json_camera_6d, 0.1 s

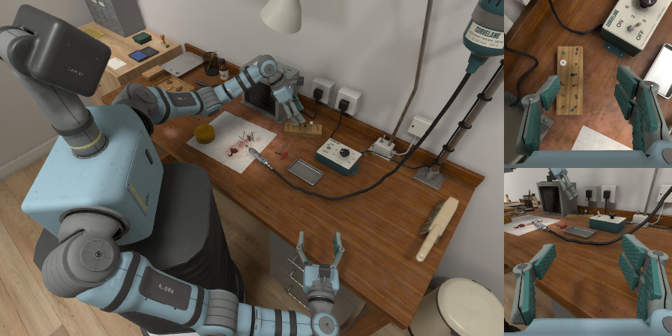R 190 199 795, 13 -72 68, 99 7 -12, 85. L 183 -212 1091, 57 59 57, -17 76 -62, 74. Camera 846, -5 -64 -77
{"right": {"position": [0.190, 0.199, 0.795], "rotation": [-0.038, -0.690, -0.723, 0.991, 0.069, -0.118], "gripper": 0.085}, "left": {"position": [0.183, -0.212, 1.091], "rotation": [0.806, -0.255, -0.534, -0.171, 0.763, -0.624], "gripper": 0.074}}

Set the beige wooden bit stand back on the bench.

{"done": true}
